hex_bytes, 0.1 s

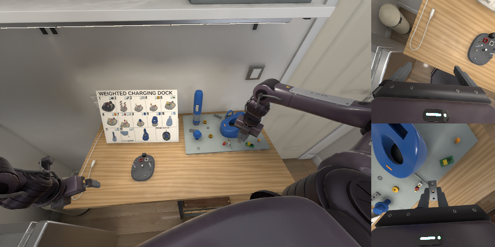R 287 563 405, 1 100 1, 79 0 -62, 19. L -389 537 143, -10 97 22, 92 0 40, 110. Base. Camera 673, 0 75 67, 100 0 0

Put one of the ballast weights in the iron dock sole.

72172D7F47FE80B78EFFF800800800800800800000800800800
